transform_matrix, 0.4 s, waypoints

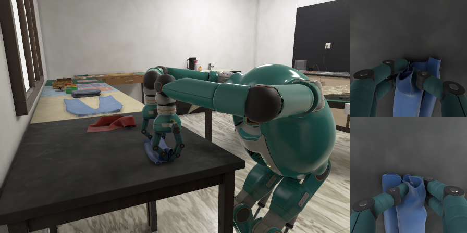R 522 -91 856, 0 -1 -100, -100 10 0, 2, tips 0 -7 141, 12 10 144, -12 14 145. L 540 104 856, 0 0 -100, 100 -9 0, 0, tips 0 7 140, 12 -9 143, -12 -10 144. Base. Camera 829 861 1188, -38 -90 -24, -92 39 -2
right matrix: -0.099 -0.995 0.001 0.522 -0.995 0.099 -0.011 -0.091 0.011 -0.002 -1.000 0.856; gripper: 0.002; thumb: 0.000 -0.007 0.141; index: 0.012 0.010 0.144; middle: -0.012 0.014 0.145
left matrix: 0.090 0.996 -0.002 0.540 0.996 -0.090 0.003 0.104 0.003 -0.002 -1.000 0.856; gripper: 0.000; thumb: 0.000 0.007 0.140; index: 0.012 -0.009 0.143; middle: -0.012 -0.010 0.144
base: 0.000 0.000 0.000

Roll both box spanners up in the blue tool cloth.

right matrix: -0.100 -0.995 0.000 0.522 -0.995 0.100 -0.012 -0.091 0.011 -0.002 -1.000 0.870; gripper: 0.000; thumb: 0.000 0.016 0.127; index: 0.012 -0.009 0.135; middle: -0.012 -0.009 0.135
left matrix: 0.088 0.996 -0.002 0.540 0.996 -0.088 0.003 0.104 0.003 -0.002 -1.000 0.870; thumb: 0.000 -0.015 0.128; index: 0.012 0.010 0.134; middle: -0.012 0.010 0.134
